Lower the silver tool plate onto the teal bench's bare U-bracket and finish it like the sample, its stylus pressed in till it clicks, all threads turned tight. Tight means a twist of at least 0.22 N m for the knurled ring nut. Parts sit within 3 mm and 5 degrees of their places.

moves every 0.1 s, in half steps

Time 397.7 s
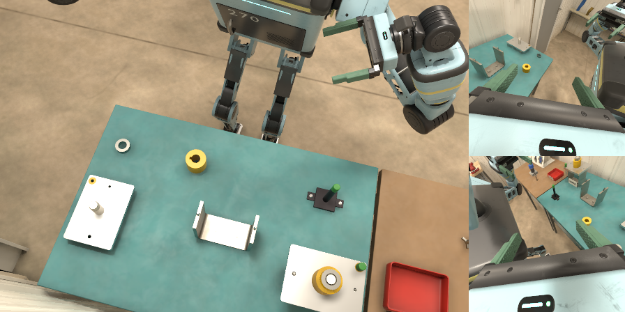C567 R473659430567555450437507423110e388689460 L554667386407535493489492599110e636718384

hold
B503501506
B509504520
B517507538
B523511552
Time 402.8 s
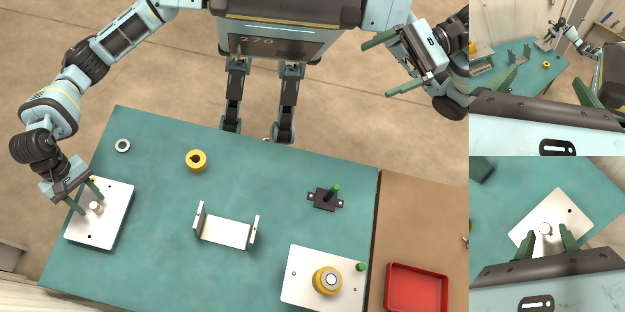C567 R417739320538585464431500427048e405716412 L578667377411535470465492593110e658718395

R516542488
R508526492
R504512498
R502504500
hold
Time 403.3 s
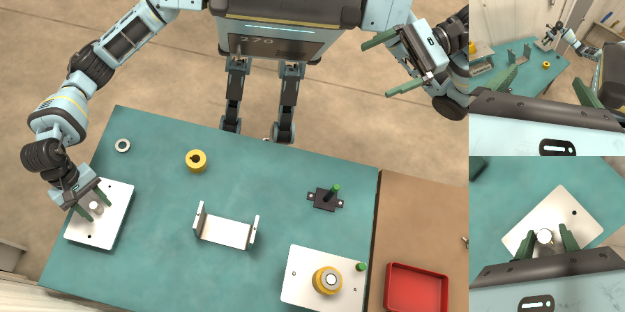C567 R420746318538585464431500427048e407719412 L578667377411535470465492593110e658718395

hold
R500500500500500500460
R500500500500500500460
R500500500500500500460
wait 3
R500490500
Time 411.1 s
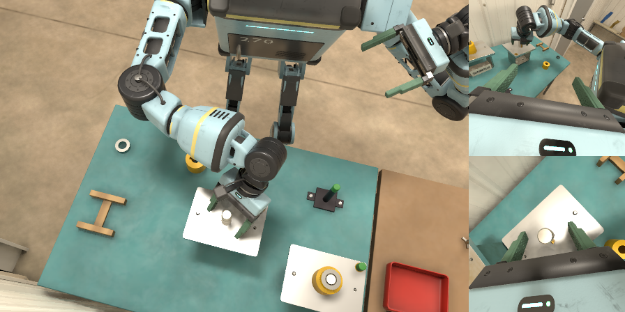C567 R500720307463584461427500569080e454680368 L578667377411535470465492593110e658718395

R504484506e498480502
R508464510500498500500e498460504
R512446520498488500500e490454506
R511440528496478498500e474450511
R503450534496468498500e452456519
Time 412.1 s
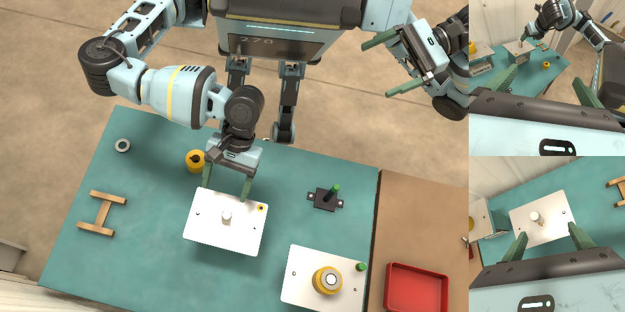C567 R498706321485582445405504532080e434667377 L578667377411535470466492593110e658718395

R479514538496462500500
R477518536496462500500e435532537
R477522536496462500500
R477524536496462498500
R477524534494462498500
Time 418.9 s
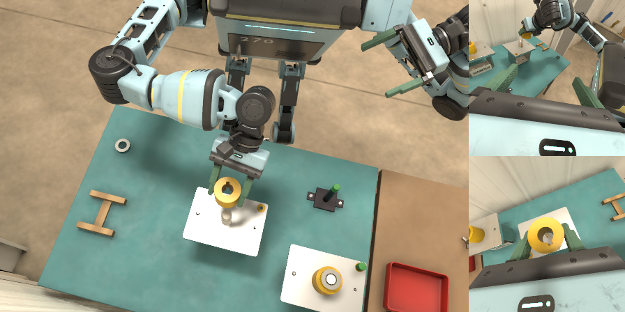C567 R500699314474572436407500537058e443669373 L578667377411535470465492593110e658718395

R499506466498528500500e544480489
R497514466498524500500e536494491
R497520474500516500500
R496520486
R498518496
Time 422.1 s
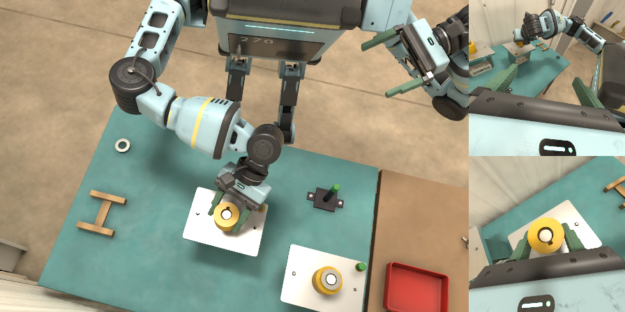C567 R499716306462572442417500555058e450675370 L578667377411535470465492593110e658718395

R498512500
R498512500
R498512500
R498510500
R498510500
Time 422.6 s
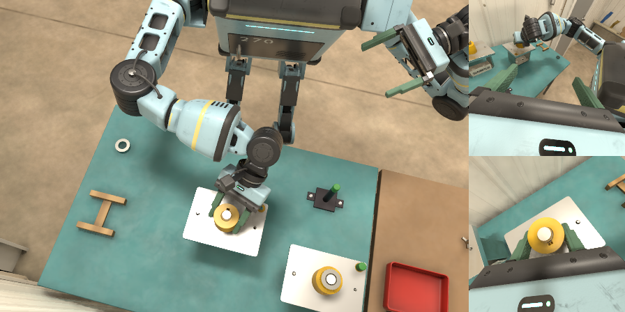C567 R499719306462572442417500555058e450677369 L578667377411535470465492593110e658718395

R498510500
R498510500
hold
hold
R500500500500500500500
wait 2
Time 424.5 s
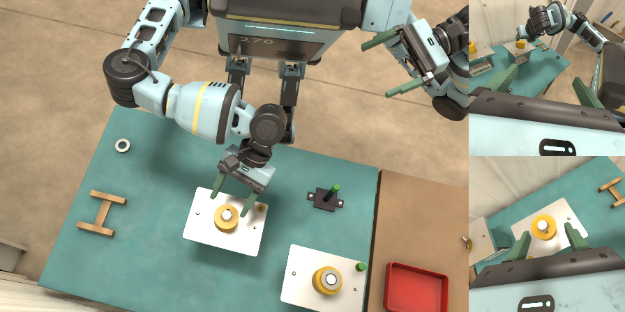C567 R501706315465575443413498550068e448669371 L579667377411535470466492593110e658718395

R469448567518478498500e439432535
R448470573522476498500e417462544
R430490575522474498500
R418512572524472499500
R414520568524470499500
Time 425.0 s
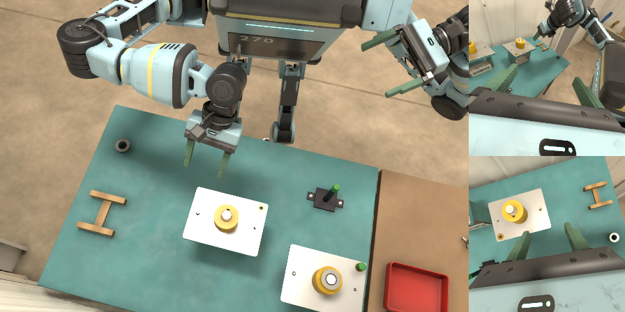C567 R487701332478584451405492529068e426661383 L578667377411535470466492593110e658718395

R413534564524470499500
R411540560524472499500
R411546556524472499500
R411548554524472499500
R411552554524472501500
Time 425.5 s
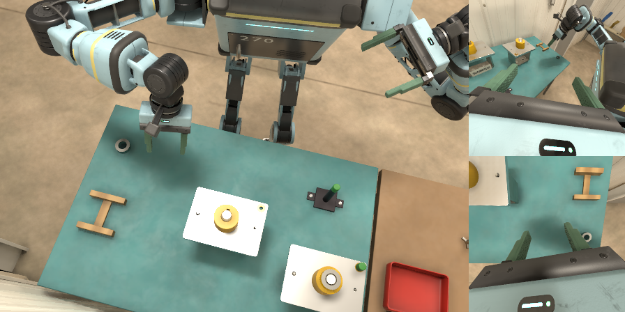C567 R462713350491594468401490498068e402671404 L578667377411535470466492593110e658718395

R413554552524472501500
R415558550524470499500
R415558546524470499500
R415562544524472501500
R417564544522472500500
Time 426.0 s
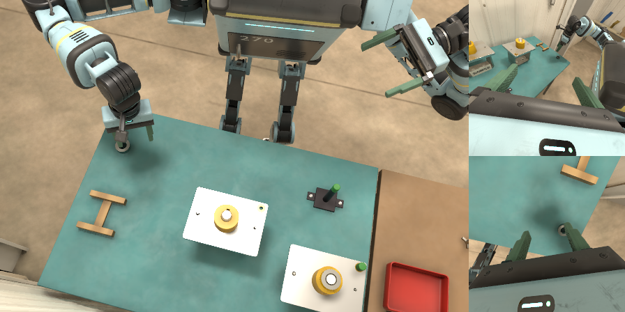C567 R439729363498599488405495470068e391679426 L578667377411535470465492593110e658718395

R423566540522474500500
R433562535518478500500
R449554525512486500500
R466544515506492500500
R482534508502496500500
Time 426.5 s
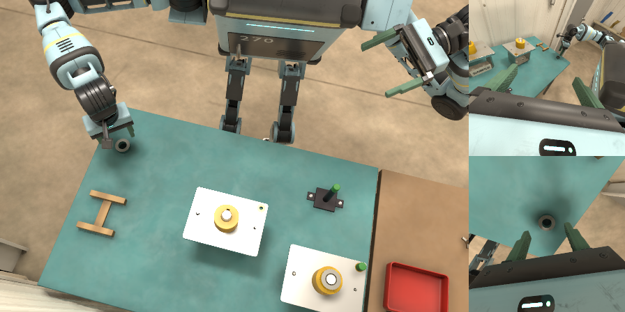C567 R425743370500600500410500456068e389683437 L578667377411535470465492593110e658718395

R492522504
R498510502
hold
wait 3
R500500498
hold
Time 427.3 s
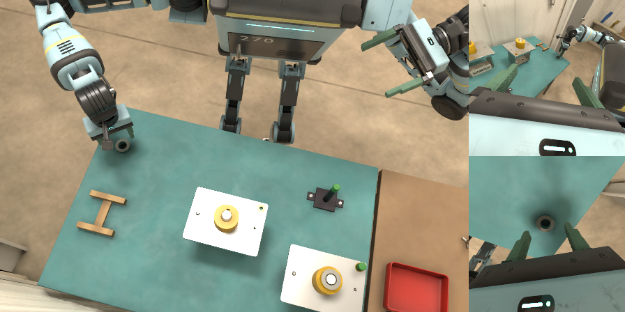C567 R425745370500600500410500456068e389683438 L578667377411535470465492593110e658718395

R500500498
hold
hold
R502516502
R504534504
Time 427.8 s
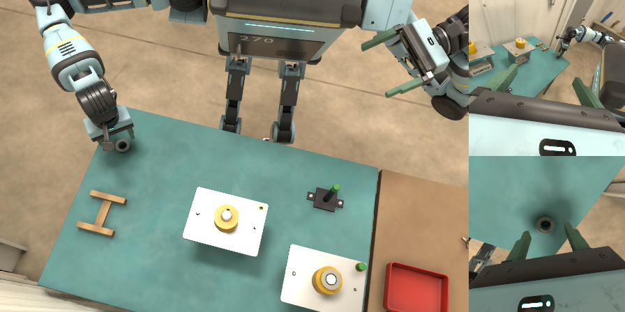C567 R425747370500600500410500456068e389683438 L578667377411535470465492593110e658718395

R504544504
R502544502
R500536502
R500524502
R500510500
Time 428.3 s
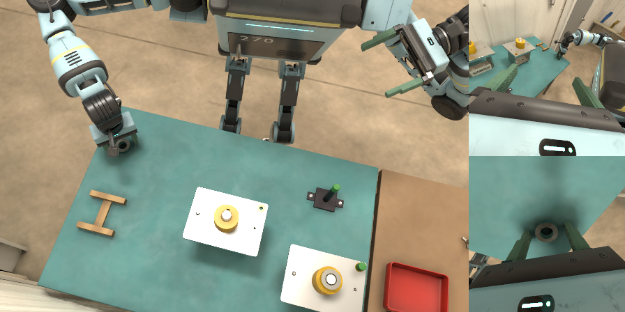C567 R425757371500600500410500456068e389686437 L578667377411535470465492593110e658718395

R500504500
hold
hold
R500500500500500500460
R500500500500500500460
R500500500500500500460
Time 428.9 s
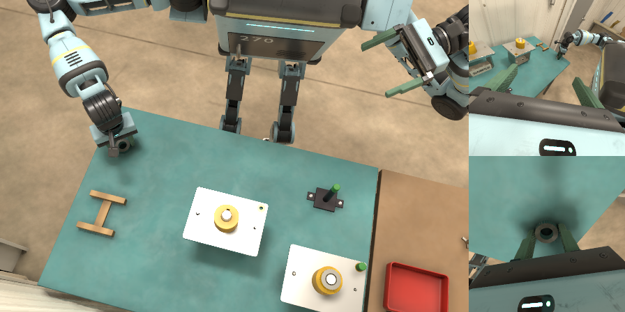C567 R425757371500600500410500456041e389686437 L578667377411535470465492593110e658718395

R500500500500500500460
R500500500500500500490
R500500500500500500490
R502496500500500500490
R504480498
R508460492500496500500
R524442479500488500500
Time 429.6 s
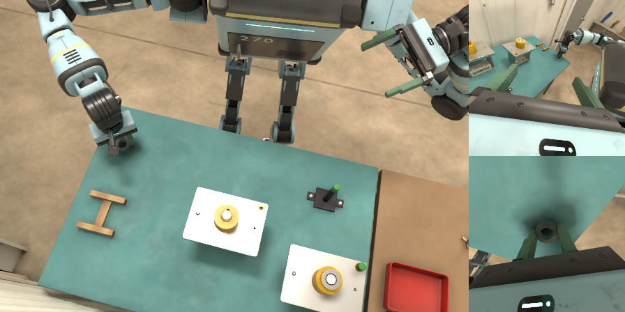C567 R426753370500600499411500455041e389685437 L578667377411535470466492593110e658718395

R545430465500480500500e509484450
R559428453502470500500
R567428445502464500500
R573434442500462500500
R575438440500462500500
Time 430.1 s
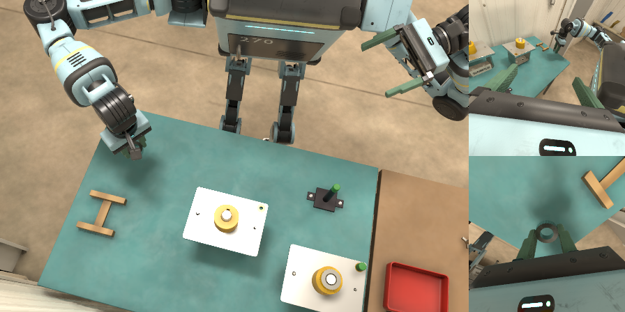C567 R439736359500600500424500435041e394681418 L578667377411535470466492593110e658718395

R575442440500464500500
R577444438500462500500e552474415
R577446438498462500500e558472419
R579448438498462500500e564470423
R579450438500462500500e570472427
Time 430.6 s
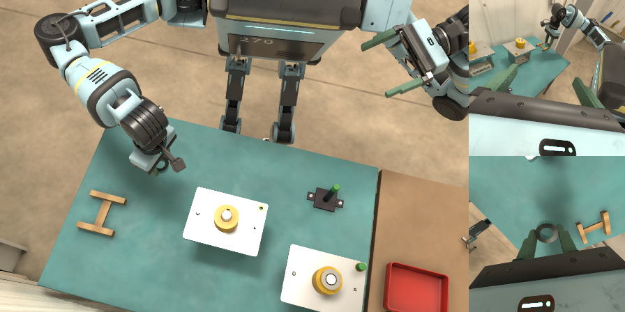C567 R462720341500600500455500411041e408674395 L578667377411535470465492593110e658718395

R579450436500462500500e575474432
R579454436500462500500e581478436
R581456436498462500500e587478440
R581460434498462500500e595474446
R581464434498464500500
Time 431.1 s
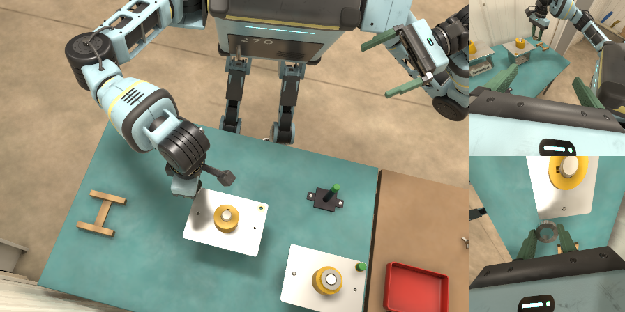C567 R483708323500600501489501401041e432667378 L578667377411535470466491593110e658718395

R577468438498468498500
R569484445500472500500
R555492453498480500500
R541504465498488500500
R522516480
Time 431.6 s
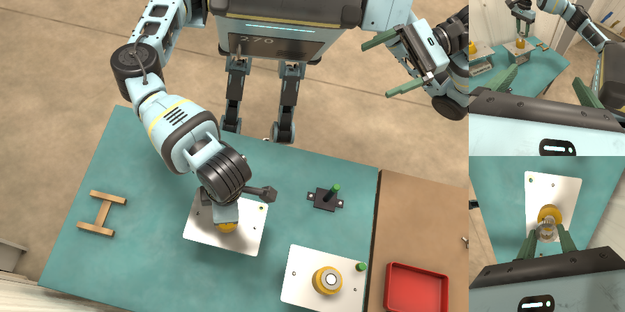C567 R500703310500600500511500401041e455664370 L579667377411535470465492593110e658718395

R508518492
R500512496
hold
hold
R500500502
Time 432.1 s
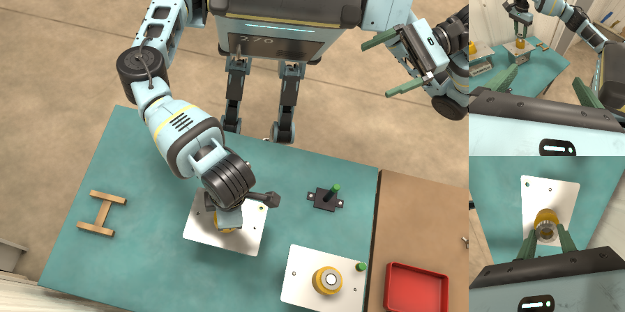C567 R501706308500600500511500401041e457666370 L578667377411535470465492593110e658718395

hold
hold
R500500500
R500504500
R498508500
R498512500
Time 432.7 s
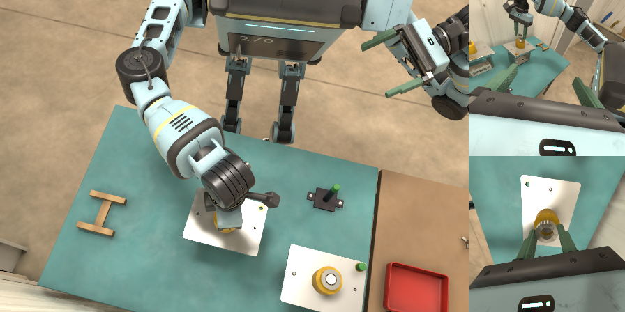C567 R501707308500600500511500401041e456666370 L578667377411535470465492593110e658718395

R498512500
R500510500
R500510500
R500512500
R500512500
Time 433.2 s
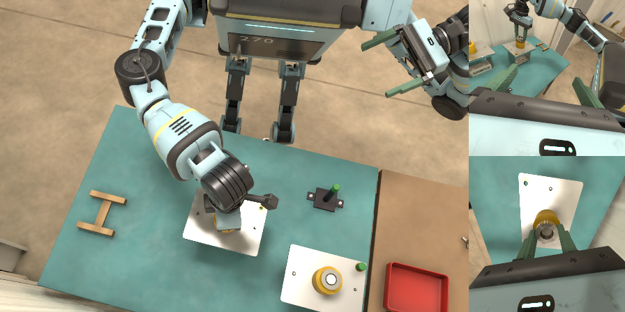C567 R501710308500600500511500401041e455668369 L578667377411535470465492593110e658718395

R500508502
R500506500
R500500500
hold
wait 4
R500500500500546500500
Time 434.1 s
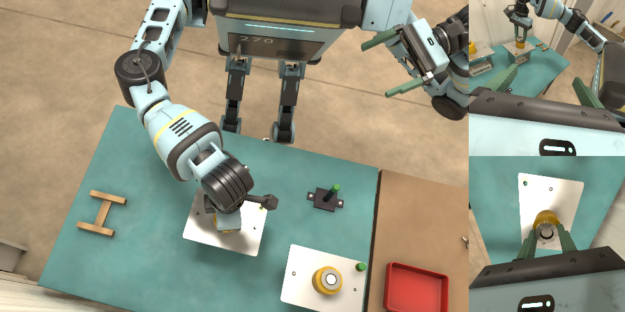C567 R501711308500600500511500401041e455668369 L578667377411535470465492593110e658718395

R500500500500592500500
R500500500502612500500
R498500500502614500500
R498500500502612500500
R498500500502612500500
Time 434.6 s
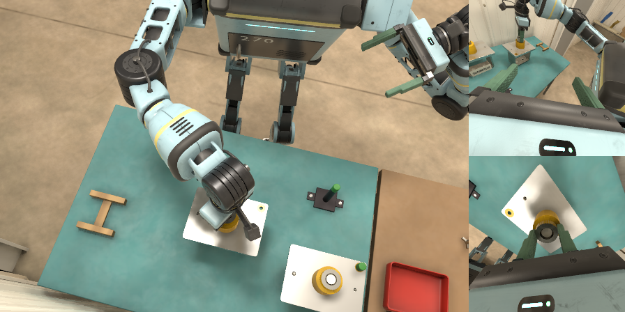C567 R501711309500600500433499426041e455668369 L578667377411535470465492593110e658718395

R500500500502614498500
R498500500500614498500
R498500500500614498500
R498500500500614498500
R498500500500614498500
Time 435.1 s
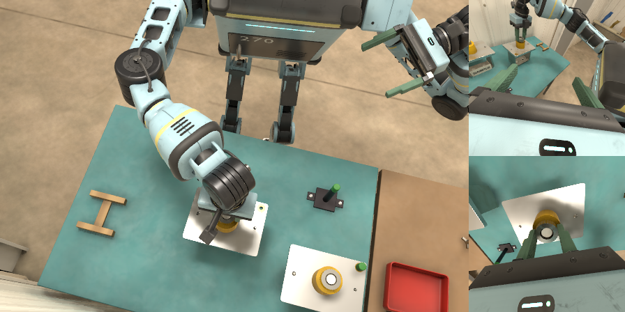C567 R501711309499600500405499531041e455667370 L579667377411535470465492593110e658718395

R498500500500614498500
R498500500500614498500
R498500500500612498500
R498500500500612498500e498488502
R498500500500614498500
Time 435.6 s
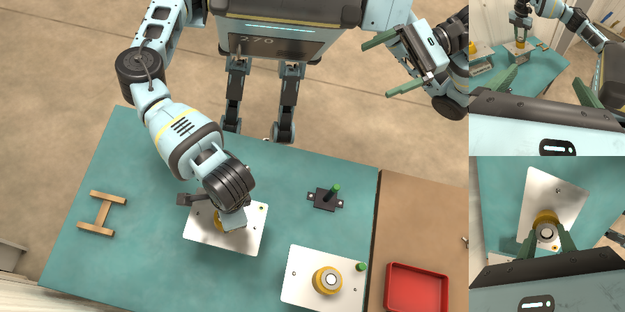C567 R501711309500600500478500598041e455666370 L578667377411535470466492593110e658718395

R496500500500612500500
R496500500500604500500
R496500500502568500500
hold
R498498502500504500500
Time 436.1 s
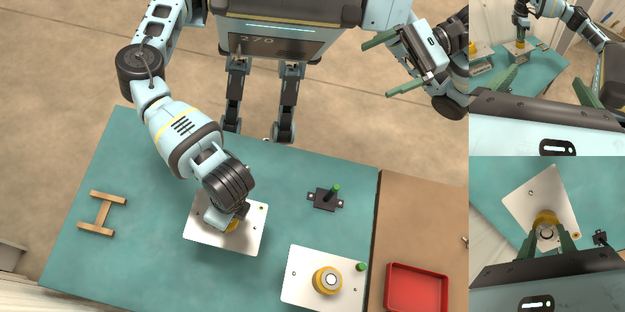C567 R501711308500600500548500588041e455665370 L579667377411535470465492593110e658718395

hold
hold
R498500500500488500512
R498500500500472500500
R498500500500438500500
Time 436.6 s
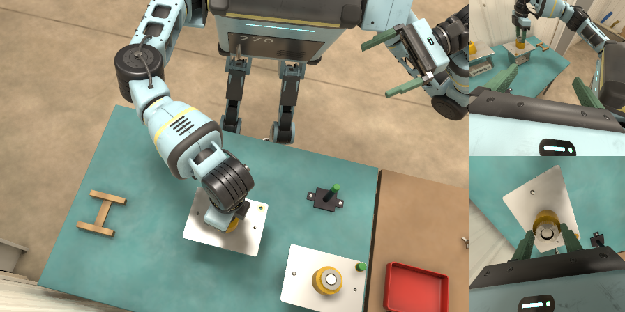C567 R501711308500600500540500592053e455665370 L578667377411535470466492593110e658718395

R500500500500406500500
R500500500500390500500
R500500500500388500500
R500500500498386500500
R500500500498386502500
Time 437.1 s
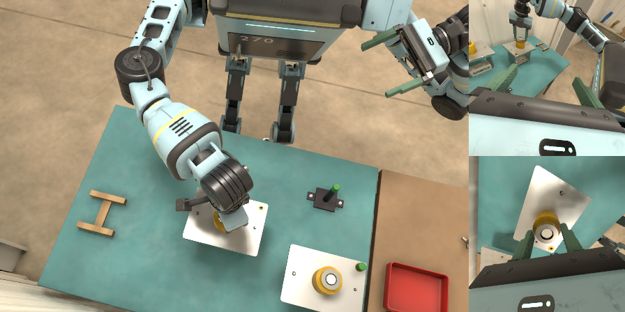C567 R501711308500600500457500590053e455666370 L578667377411535470465492593110e658718395

R500500500498386502500
R500500500500388500500
R500500500500388500500
R500500500500388500500
R500500500498386500500
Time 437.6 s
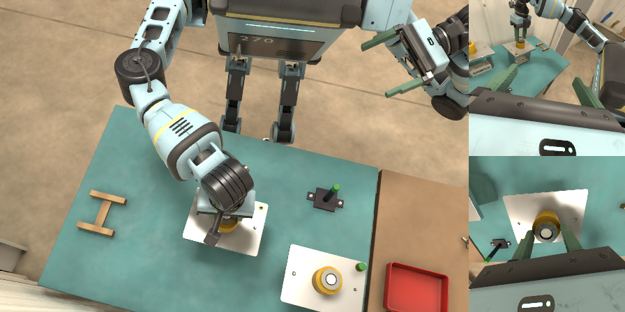C567 R501711309500600500400500497053e455667370 L578667377411535470465492593110e658718395

R500500500498388500500
R500500500500386500500
R500500500500386500500
R500502500498388500500
R500502500498388500500
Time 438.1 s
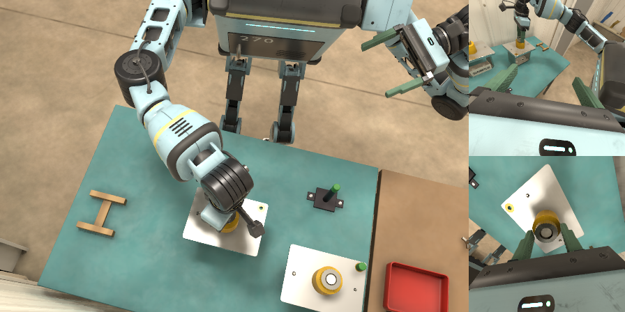C567 R501711308500600500452500412053e455668369 L578667377411535470465492593110e658718395

R500500500500388500500
R500498500500386502500
R500500500498386500500
R500500500500388500500
R500500500500388500500
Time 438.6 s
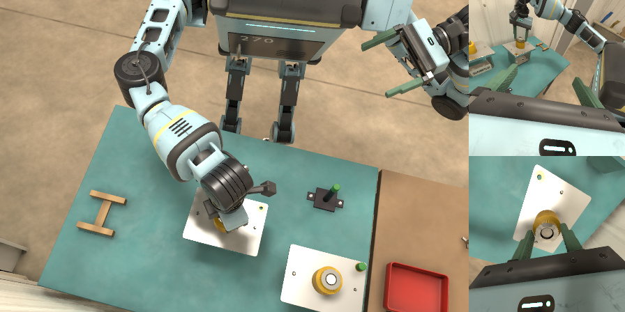C567 R501711308500600500552500414053e455669369 L578667377411535470465492593110e658718395

R502500500500388500500
R500500500498386500500
R500500500498388500500
R500500500500394500500
R500500500500404502500
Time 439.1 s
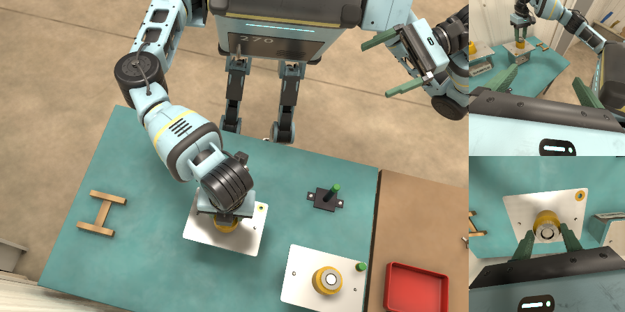C567 R501711309500600500600500500053e455670369 L578667377411535470465492593110e658718395

R500500500500442500500
R500500500500478500500
hold
hold
R500500500500512500481
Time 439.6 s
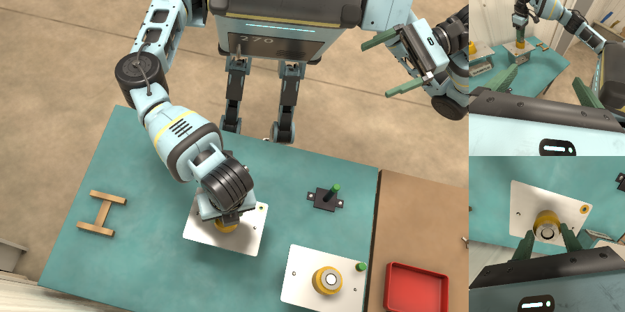C567 R501711308500600500597500526053e455670369 L578667377411535470465492593110e658718395

R500500500500528500500
R500500500500562500500
R498500500500594500500
R498500500500610500500
R498500500502612500491e500490502
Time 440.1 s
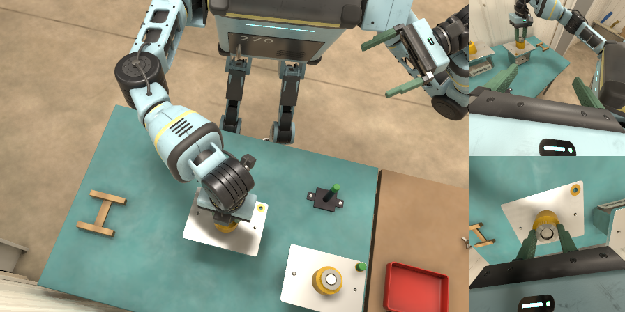C567 R501711309500600500593500464041e455670369 L578667377411535470465492593110e658718395

R498500500502614500500
R498500500500614500500
R498500500500612500500
R498500500502614500500
R498500500502614500500
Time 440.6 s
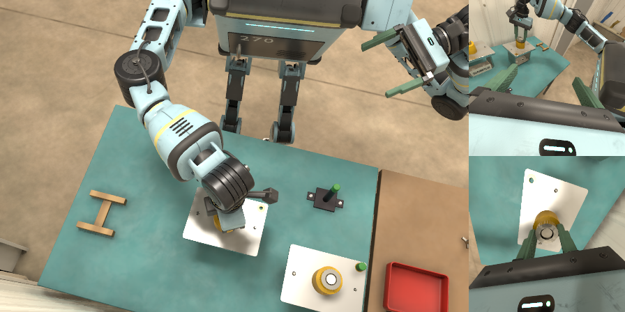C567 R501711309500600500516500401041e455668369 L578667377411535470465492593110e658718395

R498500500502614500500
R498500500502612500500
R498500500502614500500
R498500500502612498500
R498500500502612498500
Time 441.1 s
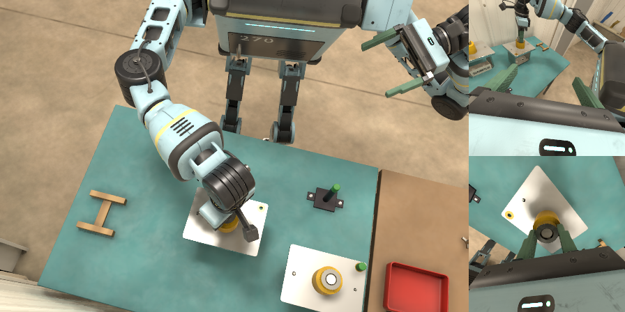C567 R501711308500600499423499437041e455668369 L579667377411535470465492593110e658718395

R498500500502614498500
R498500500502614498500
R498500500502612498500
R498500500502612498500
R498500500500612498500
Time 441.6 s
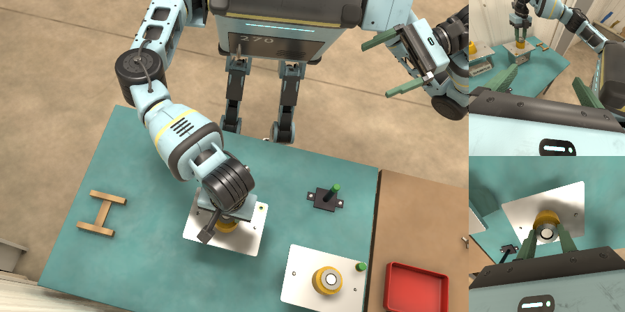C567 R501711308500600500406500535041e455667369 L579667377411535470465492593110e658718395

R498500500500612500500
R498500500500614500500
R498500500500614500500e498492502
R498500500500614500500
R498500500500612498500
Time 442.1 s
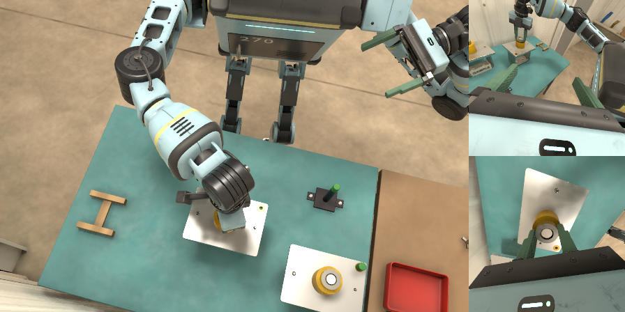C567 R501711309500600500473500596041e455666370 L578667377411535470466491593110e658718395

R498500500500612498500
R498500500502606500500
R498500500502568500500
hold
hold
